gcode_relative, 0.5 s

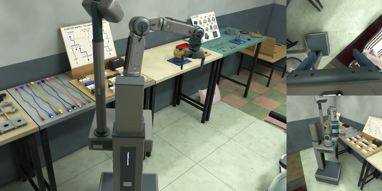R 270 -365 1133, 0 0 -100, 0 -100 0, 110. Base. Camera -1247 -34 1808, 86 -2 -50, 0 -100 4

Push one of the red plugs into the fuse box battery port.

G91 G1 X-7.9 Y42.4 Z-0.4 A-0.2 B1.4 C1.0 S106.2
